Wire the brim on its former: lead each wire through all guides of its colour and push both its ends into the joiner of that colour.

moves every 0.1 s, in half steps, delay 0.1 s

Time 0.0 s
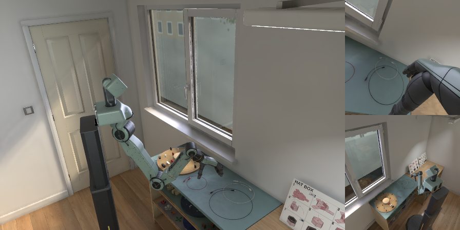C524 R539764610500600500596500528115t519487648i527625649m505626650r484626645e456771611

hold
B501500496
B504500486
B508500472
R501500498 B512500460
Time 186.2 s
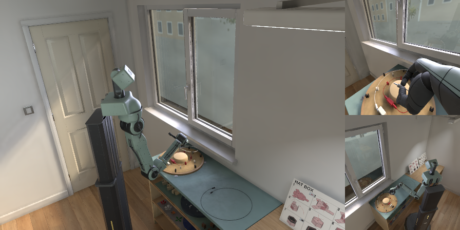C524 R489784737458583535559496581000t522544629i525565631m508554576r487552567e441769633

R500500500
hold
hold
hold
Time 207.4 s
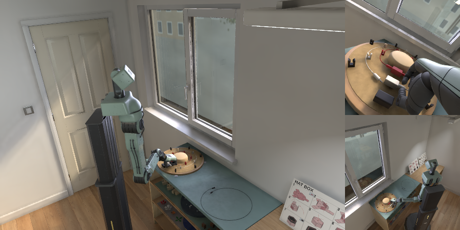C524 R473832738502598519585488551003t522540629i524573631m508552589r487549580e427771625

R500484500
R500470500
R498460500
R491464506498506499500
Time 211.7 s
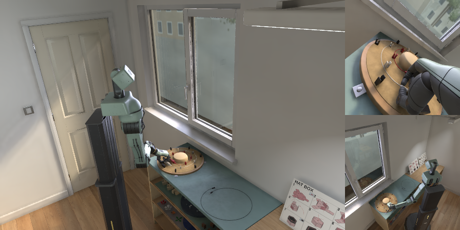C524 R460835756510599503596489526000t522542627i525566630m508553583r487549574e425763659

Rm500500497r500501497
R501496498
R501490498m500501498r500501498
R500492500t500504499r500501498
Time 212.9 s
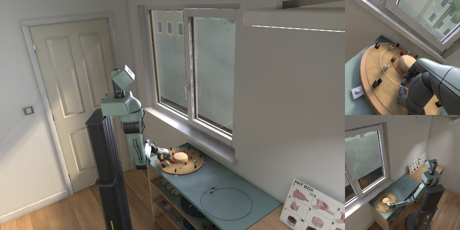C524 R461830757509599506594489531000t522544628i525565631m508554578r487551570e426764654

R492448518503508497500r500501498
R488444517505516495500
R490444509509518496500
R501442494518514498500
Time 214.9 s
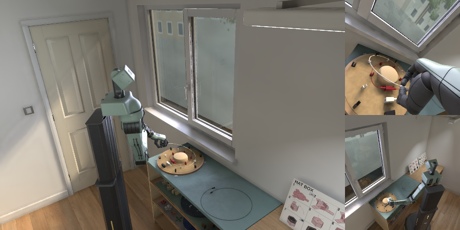C524 R460795753516599497599485505000t522544628i525565631m508554577r487552568e423760664

hold
hold
hold
R505500495500506498500
R510498491500514498500
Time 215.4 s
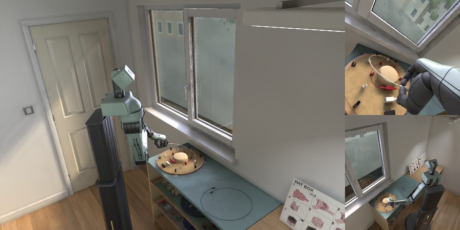C524 R460795753516599497599485505000t522544628i525565631m508554577r487552568e423760664

R514500488500516498500
R512506489498516499500
R506518490498510499500
R503526495
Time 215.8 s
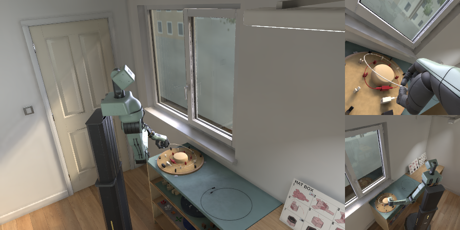C524 R462796750516598494598483493000t522544628i525565631m508554577r487552568e424759666

R499526496498498500500
R497522497
R495522497498496500500
R496520499498496500500
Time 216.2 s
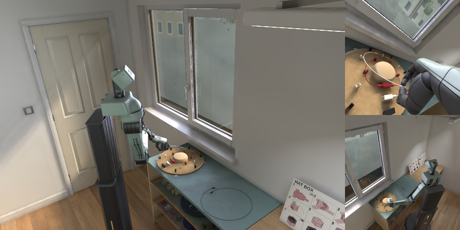C524 R462801749516598493598483494000t522544628i525565631m508554577r487552568e424759665

R498518500
R500514500
R506506501
R511500503499500496500
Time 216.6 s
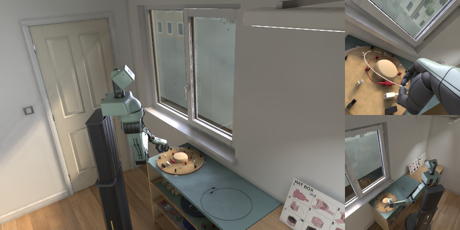C524 R461805749516598492598483496000t522544628i525565631m508554577r487552568e424760665

R508500508497488495500
R505500511495474495500
R503500512495468495500
R502502510494468493500
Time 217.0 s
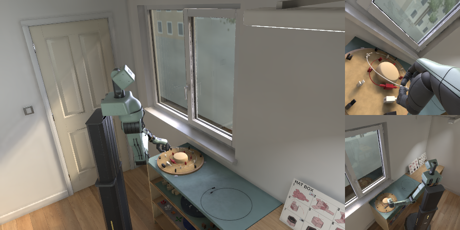C524 R464805751521597491598480509000t522544628i525565631m508554577r487552568e424760664

R503502512496468493500
R503502512497468495500
R502502510497472497500
R502502508497478497500
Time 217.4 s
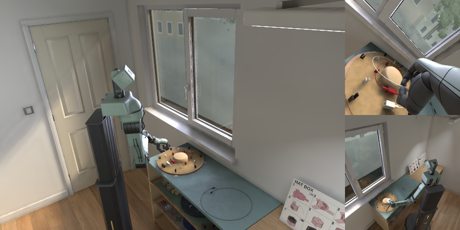C524 R464805754527596493591477533000t522544628i525565631m508554577r487552568e424763658

hold
hold
R500500500500500500500
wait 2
R501508496
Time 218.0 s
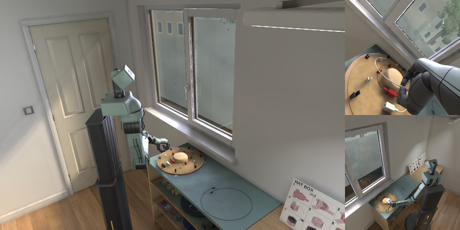C524 R465806755529596494589476540000t522544628i525565631m508554577r487552568e424764656

R504516491498502499500
R503520489495502497500
R502522491495500497500
R500522492
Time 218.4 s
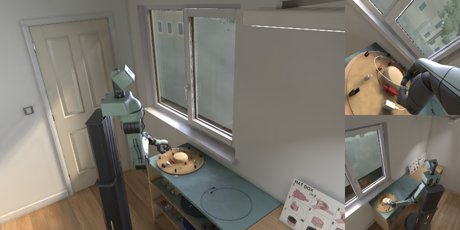C524 R465808753529595492589476540000t522544628i525565631m508554577r487552568e424764656

R498520492498498499500
R499514496
R502512500500502500500
R502516500506506499500
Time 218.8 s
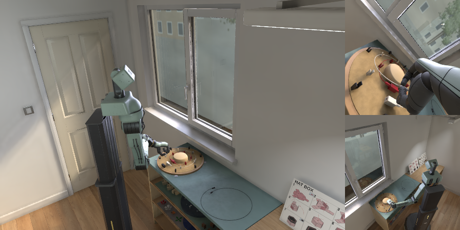C524 R465813752531595490588476541000t522544628i525565631m508554577r487552568e424764655

R498522499512506497500
R490530492514506497500
R486530487515506494500t503516491i503485491m500500499
R490518492511502495500
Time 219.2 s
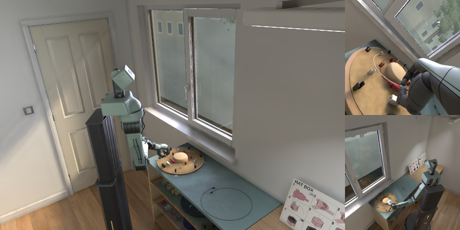C524 R465818751532595495589472535000t522544628i525565631m508554577r487552568e424765653

hold
R500500500
R500500500
hold
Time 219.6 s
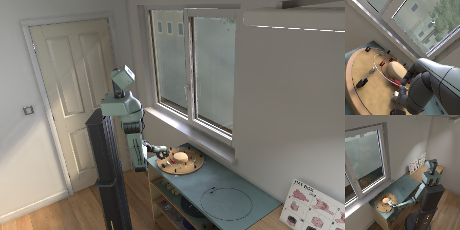C524 R463820750534594500589468533000t522544628i525565631m508554576r487552568e423765651

hold
hold
hold
hold
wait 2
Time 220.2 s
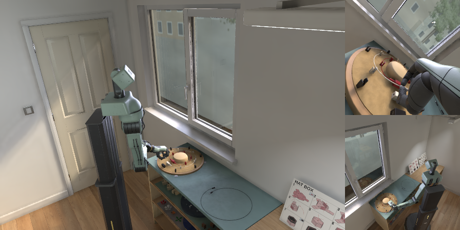C524 R463820750534594500589468533000t522544628i525565631m508554576r487552568e423765651

hold
hold
hold
hold
hold
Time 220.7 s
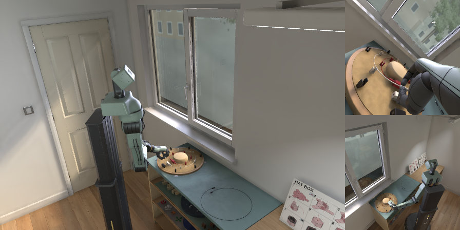C524 R463820750534594500589468533000t522544628i525565631m508554576r487552568e423765651

hold
hold
R500510500500496500500
R500518498500494500500
R502522493500494500500
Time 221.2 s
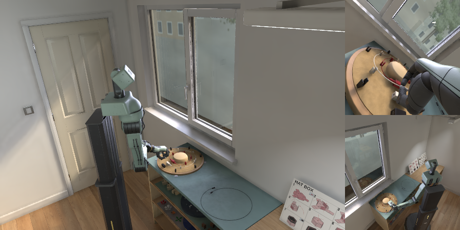C524 R463821751534594500588468534000t522544628i525565631m508554576r487552568e423766651

R502522493500494502500
R503520495500496502500
R502516500500496500500
R499510504502496500500
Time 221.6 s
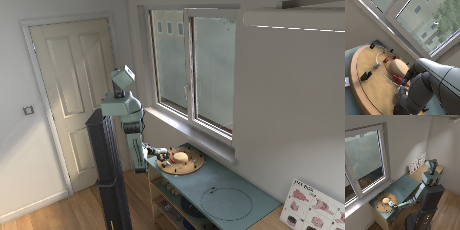C524 R464826750533594501587469538000t522544628i525565631m508554576r487552568e423766648

R496504507502496501500
hold
R499498502
hold
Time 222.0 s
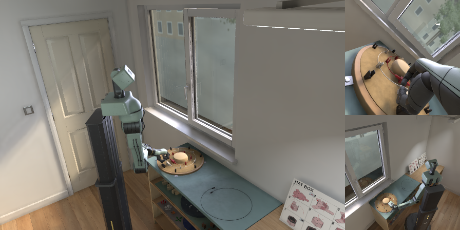C524 R463827751533594503586469540000t522544628i525565631m508554576r487552568e423766648

R500500500
hold
hold
hold
hold
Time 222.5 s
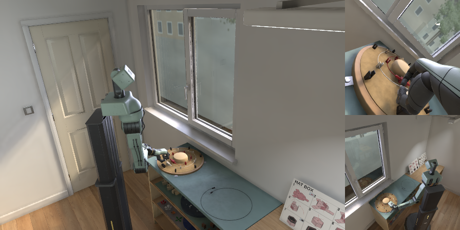C524 R463827751533594503586469539000t522544628i525565631m508554576r487552568e423766648

hold
hold
hold
hold
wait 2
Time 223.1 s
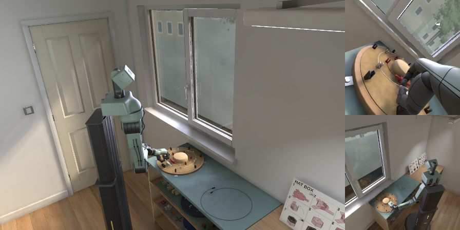C524 R463827751533594503586469539000t522544628i525565631m508554576r487552568e423766648

hold
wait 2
R499502502503496505500
R498502507507494511500
R497504511511492518500
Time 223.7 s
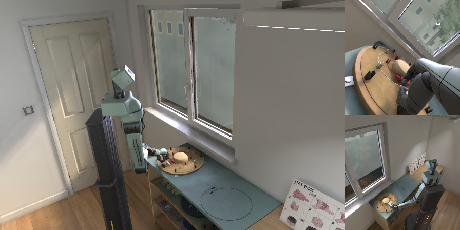C524 R463827751531595504586470540000t522544628i525565631m508554576r487552568e424767648

R495506514514490523500
R497506513516490525500
R495504514516490525500
R495506514516490523500
